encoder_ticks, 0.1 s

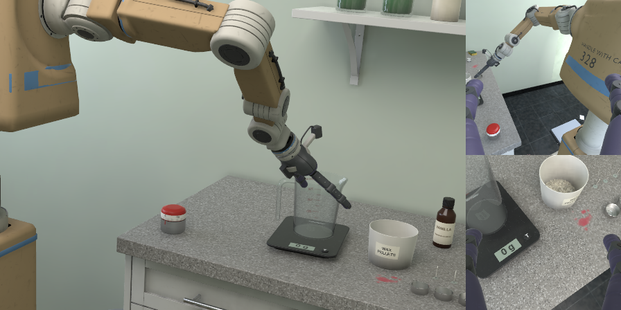R joints 57 92 -100 101 -7 -32 -154, 367 -648 1091, 59 -38 -71, -54 -84 0, 126, tips 0 -75 146, 0 74 147. L joints 102 38 -122 85 47 72 -146, 348 83 1436, -49 -87 -7, -87 48 14, 126, tips 0 75 146, 0 -74 147. Torso joints 750. Camera -1045 -1055 1567, 88 39 -27, 42 -90 7
2695,3092,912,3199,1963,1683,292,126,0,-75,146,0,74,147,3207,2480,659,3010,2584,2865,382,126,0,75,146,0,-74,147,750

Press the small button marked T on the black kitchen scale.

done
